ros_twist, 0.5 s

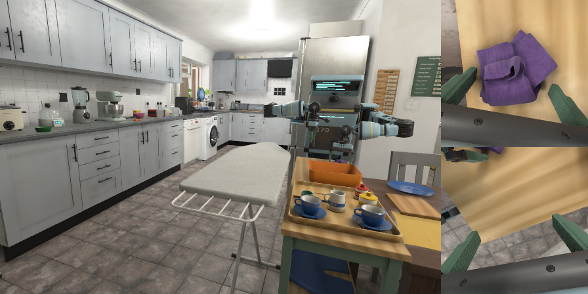R 438 -129 959, 1 0 -100, 99 -16 1, 110. L 429 54 823, 29 -8 -95, -26 -97 0, 110. Base. Camera 2060 -177 1207, -92 -34 -20, -35 94 3

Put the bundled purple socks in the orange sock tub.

right_twist: {linear: {x: 0.000, y: 0.000, z: 0.000}, angular: {x: 0.00, y: 0.00, z: 0.00}}
right_gripper: {position: 0.110}
left_twist: {linear: {x: 0.001, y: 0.000, z: -0.007}, angular: {x: 0.00, y: 0.00, z: -0.02}}
left_gripper: {position: 0.070}
cmd_vel: {linear: {x: 0.000, y: 0.000}, angular: {z: 0.000}}
